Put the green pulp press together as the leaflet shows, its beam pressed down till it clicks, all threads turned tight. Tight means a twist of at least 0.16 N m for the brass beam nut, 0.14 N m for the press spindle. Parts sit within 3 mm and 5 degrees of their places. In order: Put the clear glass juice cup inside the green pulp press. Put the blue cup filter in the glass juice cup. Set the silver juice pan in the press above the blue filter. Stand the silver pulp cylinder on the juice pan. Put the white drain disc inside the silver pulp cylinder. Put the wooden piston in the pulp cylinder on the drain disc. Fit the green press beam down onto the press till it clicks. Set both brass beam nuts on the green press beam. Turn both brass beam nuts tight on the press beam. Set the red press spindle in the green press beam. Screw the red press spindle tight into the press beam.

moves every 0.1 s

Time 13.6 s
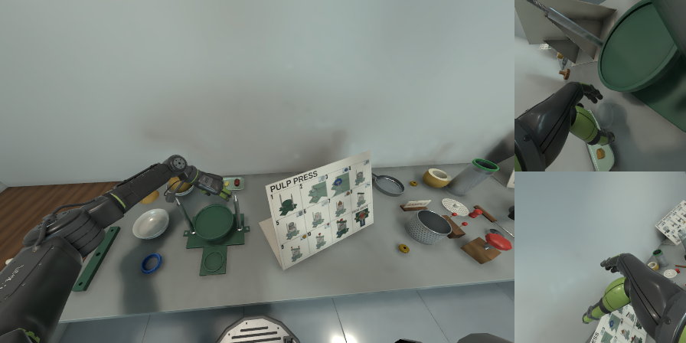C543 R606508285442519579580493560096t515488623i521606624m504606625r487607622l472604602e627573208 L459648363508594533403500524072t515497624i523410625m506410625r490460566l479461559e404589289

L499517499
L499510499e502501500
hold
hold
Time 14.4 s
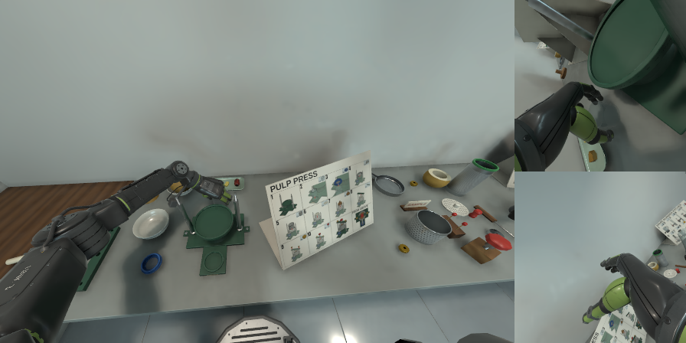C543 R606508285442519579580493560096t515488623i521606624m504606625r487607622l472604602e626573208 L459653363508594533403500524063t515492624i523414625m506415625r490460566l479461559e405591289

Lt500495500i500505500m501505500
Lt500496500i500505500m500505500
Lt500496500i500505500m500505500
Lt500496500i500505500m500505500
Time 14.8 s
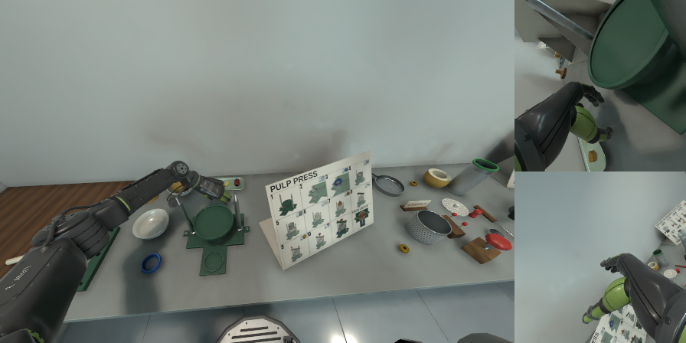C543 R606508285442518579580493560096t515488623i521606624m504606625r487607622l472604602e626573208 L459653363508594533403500524051t515487624i523421625m506421625r490460566l479461559e405591289

Lt500496500i500505500m500505500
Lt500499500i501500500m500501500
Lt500493500i500502500m500502499l500500499
Lt501487498i499504499m500505498r500500497l500500497
Lt501485498i499506499m500507498l501500497
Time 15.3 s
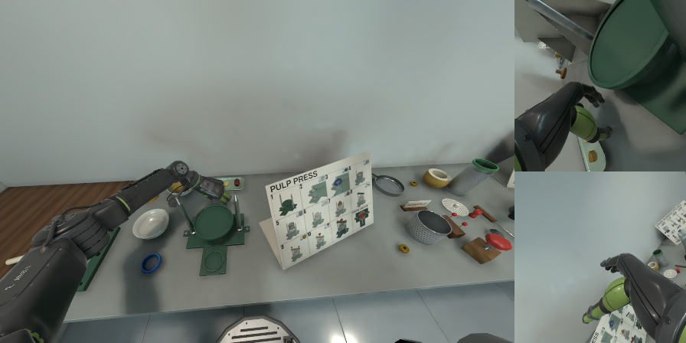C543 R606508285442519579580493560096t515488623i521606624m504606625r487607622l472604602e626573208 L459653363508594533403500524048t515486625i524423625m506422625r490460565l479461558e405591289

Li499506499r500500497
Lt500486498i499508499m500509498r500500497l501499498
Ll501500498
Lr500500497l500500498
L499497499r500500497l500500498
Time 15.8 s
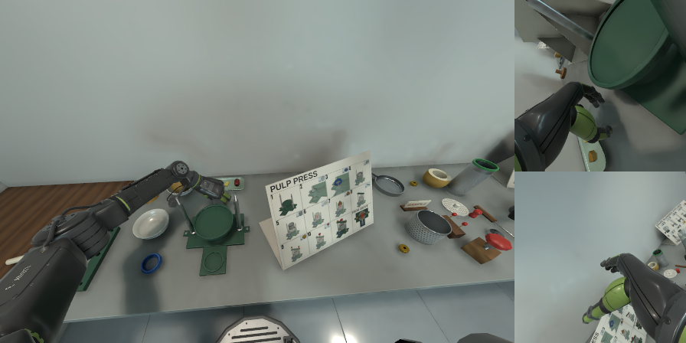C543 R606508285442518579580493560096t515488623i521606624m504606625r487607622l472604602e626573208 L459653363508594533403500524047t515485624i523423625m507423625r490460560l479460554e405591289

L499488499
L499475499t501485498r500499498l500499498
L500462500
L499453499
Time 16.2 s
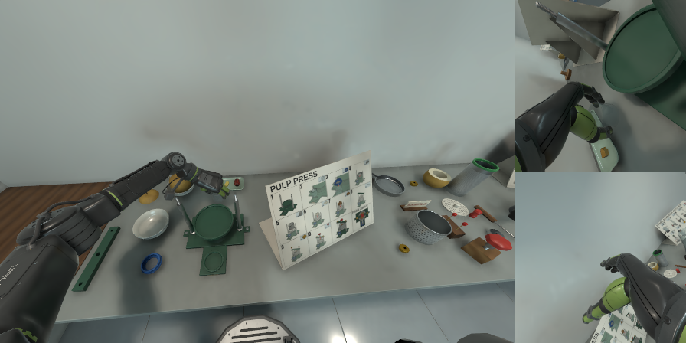C543 R606508285442519579580493560096t515488623i521606624m504606625r487607622l472604602e627573208 L459641363508594533403500524047t516485624i523424625m507423625r490460558l479459552e403587289

L499448497500501499500t500485498r500499499l500499499
L500448494e488476500
L501451487500501500500e485476496
L500454478500502500500i500506499r499499499e482479492
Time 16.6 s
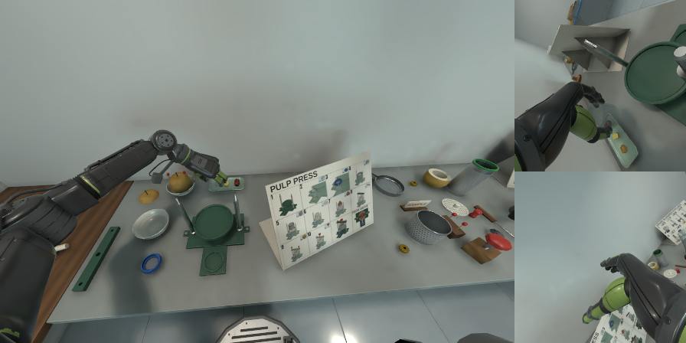C543 R606508285442518579580493560096t515488623i521606624m504606625r487607622l472604602e626573208 L459619359509594533403500525047t515485624i523424625m507423625r490459557l478459551e397577288

L501462467500503500500e479486486
L502471459500504500500e477489482
L502482453499505500500e477493479
L502492450499505499500e478496477
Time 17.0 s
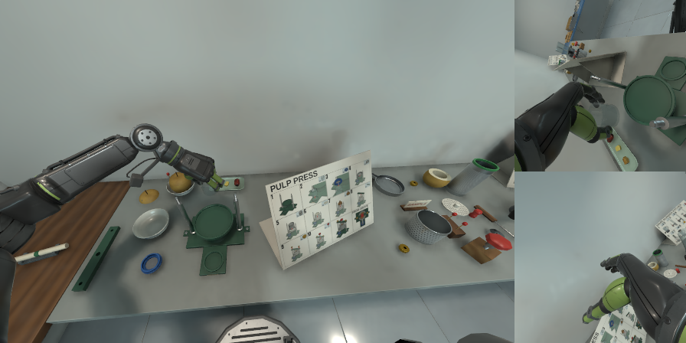C543 R606508285442518579580493560096t515488623i521606624m504606625r487607622l472604602e627573208 L460609341510594533405499531046t515485624i524424625m507423625r490458556l478459551e387572281

L502499449499505499500
L503504449500505500500
L503510450500505500500
L503516453499505500500
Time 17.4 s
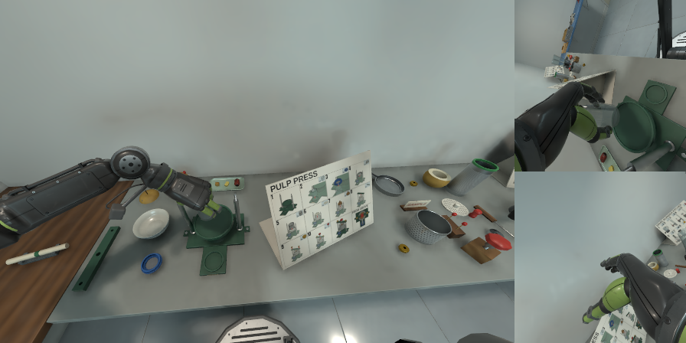C543 R606508285442518579580493560096t515488623i521606624m504606625r487607622l472604602e627573208 L462612319512594532408499538046t515485624i524424625m507423625r490458556l478459551e378572269

L502524457499505500500
L502532462500504500500
L501539470500503499500e494509483
L501543479499502499500
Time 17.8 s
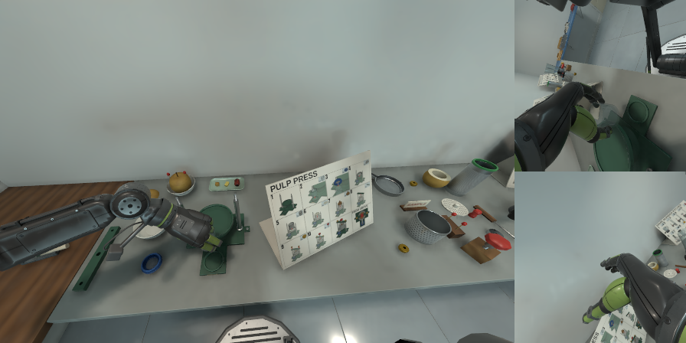C543 R606508285442518579580493560096t515488623i521606624m504606625r487607622l472604602e627573208 L463628304514594531410499543046t515485624i524424625m507423625r490458556l478459551e374576261

L500545488499501500500
L500544494
L499535498
L499524499
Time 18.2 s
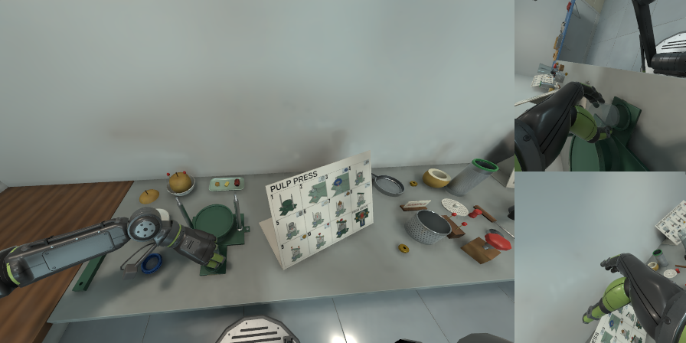C543 R606508285442518579580493560096t515488623i521606624m504606625r487607622l472604602e627573208 L463645302514594531410500543046t515485624i524424625m507423625r490458556l478459551e375583259

L499512500
L500504500t502485498r500499499
hold
L499499500
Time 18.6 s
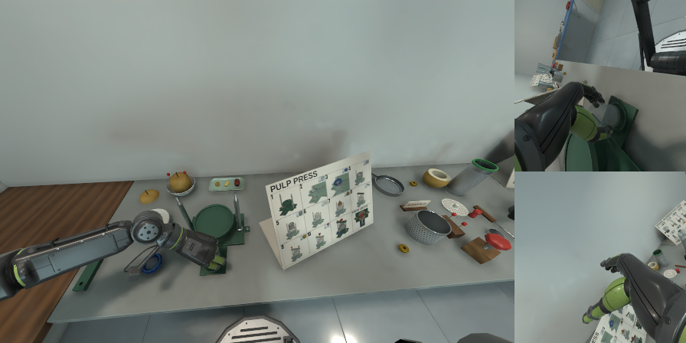C543 R606508285442518579580493560096t515488623i521606624m504606625r487607622l472604602e627573208 L463647302514594531410500544046t516485624i524424625m507423625r490457556l478459551e376585259

hold
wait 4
L500500501
hold
hold
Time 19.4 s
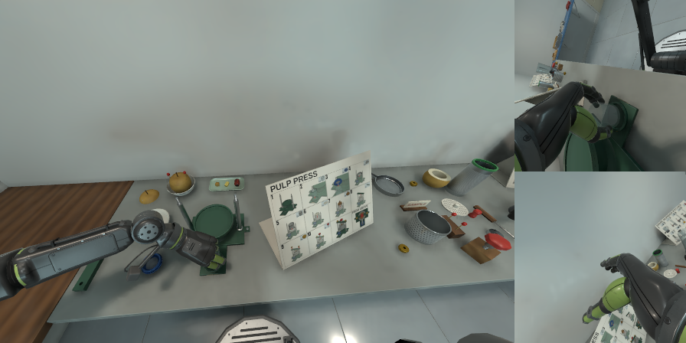C543 R606508285442518579580493560096t515488623i521606624m504606625r487607622l472604602e627573208 L463647302514594531410500543046t516485624i524424625m507423625r490457556l478459551e376585259

hold
L499504500t500485498
L499509500500501501500
L499510500
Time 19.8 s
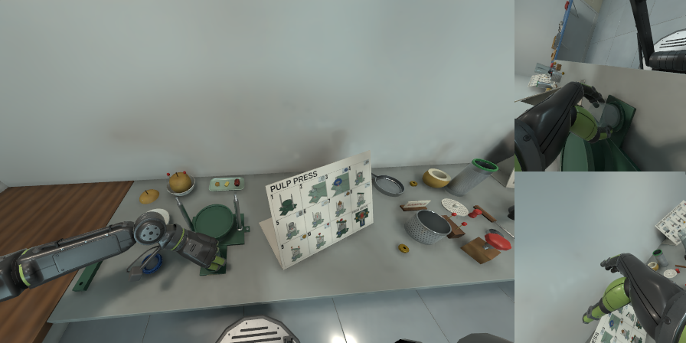C543 R606508285442518579580493560096t515488623i521606624m504606625r487607622l472604602e627573208 L463650302514594530410499544046t516485624i524424625m507423625r490457556l478459551e376586259

L499507500
L499504500
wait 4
Lt500492499i499503500m500504499
Lt501500500i500501500m500501500
Lt500502500i500498500m500498500
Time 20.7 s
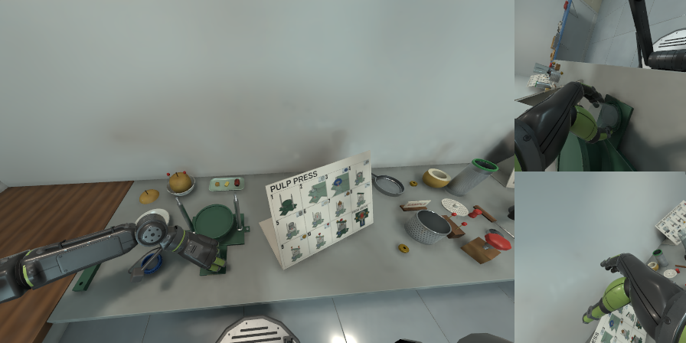C543 R606508285442518579580493560096t515488623i521606624m504606625r487607622l472604602e627573208 L463651302514594531410499544048t516487624i524424625m507423625r490457556l478459551e377586259

Lt500504500i500496500m500496500
Lt499507500i500490500m500491500r500501502l500501502
Lr500502506l501503503
Lt499503500r500501505l501502505
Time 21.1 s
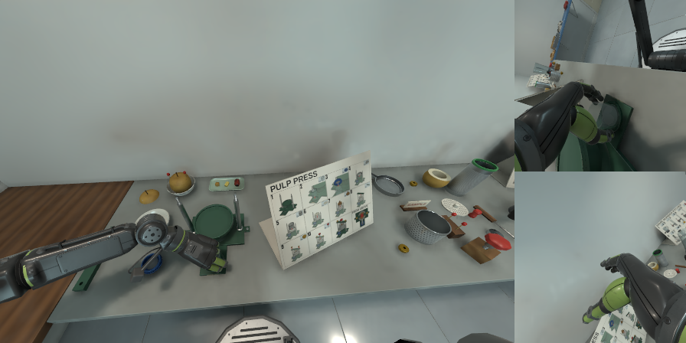C543 R606508285442518579580493560096t515488623i521606624m504606625r487607622l472604602e627573208 L463651302514594531410499544064t515493624i524414625m507414625r490459560l479461553e377586259

Lr500501503l500501503
L500495500r500500502l500500502
L500488500r500500502l501501502
L499482500r500500502l501500502
